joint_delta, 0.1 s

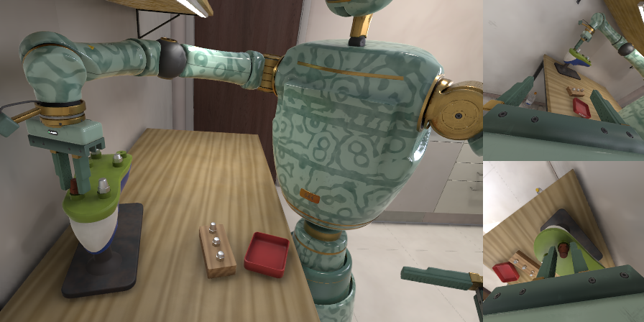R joints 105 23 -98 50 -117 109 -36, 639 -232 223, 1 0 -100, 46 -89 0, 27. L joints 4 66 -4 101 -51 64 -81, 457 302 201, 39 -91 -15, -81 -42 40, 110. Torso joints 316. Base. Camera 780 278 497, -70 -59 -41, -67 74 8

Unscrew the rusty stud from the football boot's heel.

R493499517497478513763500 L501500500499500501500500 B500500500
